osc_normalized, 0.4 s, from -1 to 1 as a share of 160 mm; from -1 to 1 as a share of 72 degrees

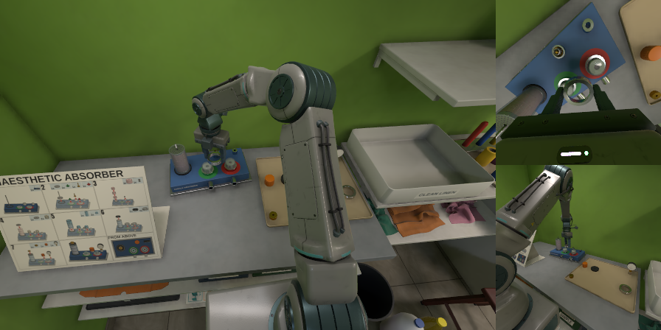R 608 172 126, 0 0 -100, -47 -88 0, 56. Base. Camera 2 138 723, 67 -10 -73, -15 -99 0

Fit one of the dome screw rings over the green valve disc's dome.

[0.009, 0.155, -0.074, 0.006, 0.000, 0.025, 0.16, 0.000, 0.000, 0.000]
